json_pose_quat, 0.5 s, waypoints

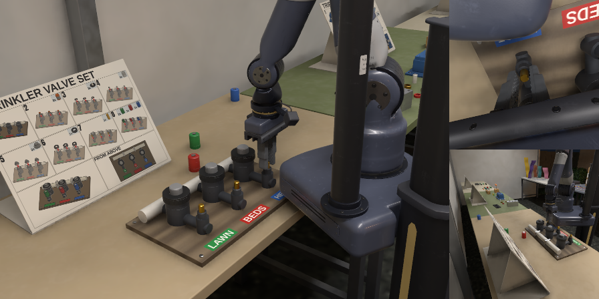R 213 169 78, 0 0 -100, -46 89 0, 19. Base. Camera -733 684 646, 82 -36 -44, -42 -91 -5
{"arm": {"position": [0.213, 0.169, 0.078], "rotation": [0.001, -0.235, 0.972, -0.001], "gripper": 0.019}, "base": [0.000, 0.000, 0.000]}

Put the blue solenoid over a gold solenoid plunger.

{"arm": {"position": [0.226, 0.165, 0.114], "rotation": [0.001, -0.235, 0.972, 0.000]}}
